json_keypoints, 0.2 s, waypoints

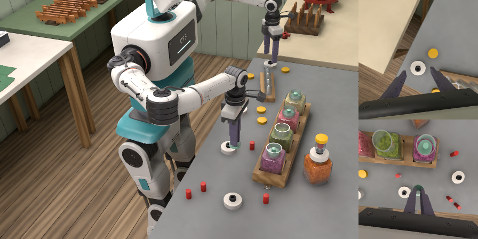R 400 -141 111, 0 0 -100, 0 -100 0, 13. L 306 551 60, 0 0 -100, 64 -76 -1, 82. Base. Camera 825 -1224 1096, -41 68 -61, 89 46 -8
{"right": {"points": [400.3, -140.4, 230.7, 399.7, -124.2, 110.7, 399.8, -157.6, 110.8]}, "left": {"points": [306.9, 550.3, 179.7, 339.3, 511.9, 59.4, 273.5, 589.8, 60.0]}, "base": [0.0, 0.0, 0.000]}

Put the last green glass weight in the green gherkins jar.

{"right": {"points": [437.0, -108.1, 251.7, 437.1, -98.3, 131.7, 437.1, -118.3, 131.8]}, "left": {"points": [307.1, 550.4, 180.2, 339.6, 511.8, 60.0, 273.9, 589.7, 60.5]}}
